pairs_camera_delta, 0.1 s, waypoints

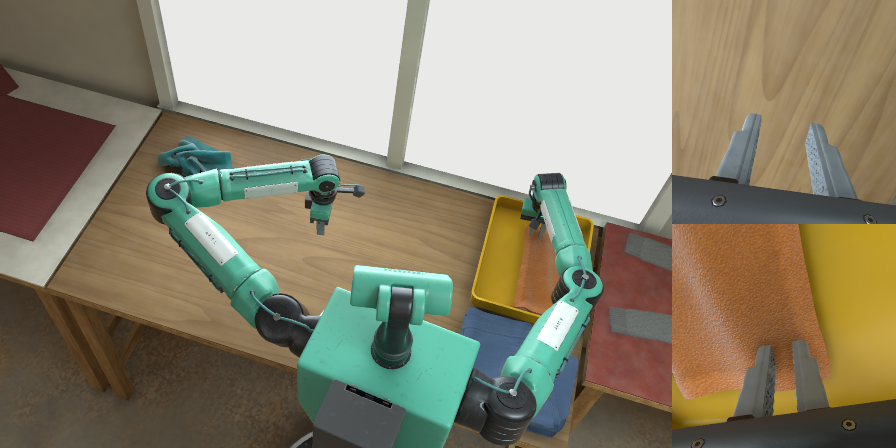R 593 26 2152, 5 62 78, -95 -21 22, 15. L -37 0 1942, -3 59 81, -16 79 -59, 36. Base. Camera 1780, 3 -59 -81

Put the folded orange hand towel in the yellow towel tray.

R: position x=-4 y=+7 z=+12 rotation rx=+0.1 ry=-0.1 rz=+0.3 | L: position x=+0 y=+1 z=+1 rotation rx=+0.2 ry=+0.1 rz=-0.2 | base forward=+0 left=-1 turn_left=+0.0
